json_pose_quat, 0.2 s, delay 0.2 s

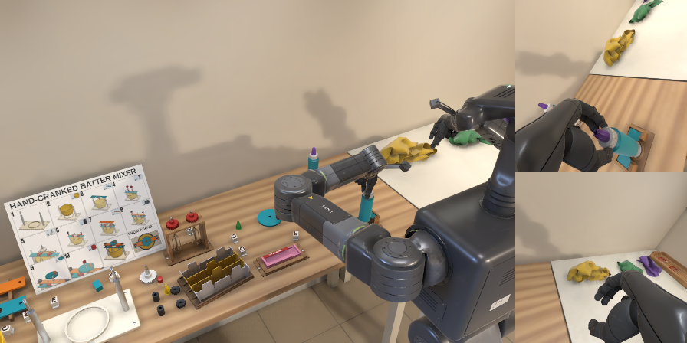R 470 -354 288, 28 17 -95, 69 -72 7, 30, tips 15 24 124, 23 69 125, 6 69 126, -10 40 66, -21 39 60. L 479 -101 159, 0 1 -100, -83 55 0, 22, tips 15 -26 124, 23 -67 125, 6 -60 124, -10 -40 61, -21 -40 55. Base. Camera -386 677 1059, 74 -33 -58, -43 -90 -4
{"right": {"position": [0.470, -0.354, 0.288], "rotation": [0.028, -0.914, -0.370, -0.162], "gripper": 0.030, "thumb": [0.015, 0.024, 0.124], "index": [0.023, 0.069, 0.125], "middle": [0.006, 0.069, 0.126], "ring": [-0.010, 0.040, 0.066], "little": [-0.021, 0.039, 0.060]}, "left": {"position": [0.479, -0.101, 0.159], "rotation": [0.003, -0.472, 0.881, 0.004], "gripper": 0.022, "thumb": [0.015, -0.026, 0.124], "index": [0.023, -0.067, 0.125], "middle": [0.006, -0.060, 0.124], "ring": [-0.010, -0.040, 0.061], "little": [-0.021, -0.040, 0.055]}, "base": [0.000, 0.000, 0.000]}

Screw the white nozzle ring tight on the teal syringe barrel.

{"right": {"position": [0.469, -0.354, 0.288]}, "left": {"position": [0.480, -0.101, 0.160], "rotation": [-0.001, -0.378, 0.926, 0.001], "gripper": 0.008, "thumb": [0.016, -0.044, 0.119], "index": [0.022, -0.055, 0.122], "middle": [0.006, -0.053, 0.122], "ring": [-0.010, -0.041, 0.057], "little": [-0.021, -0.040, 0.053]}}
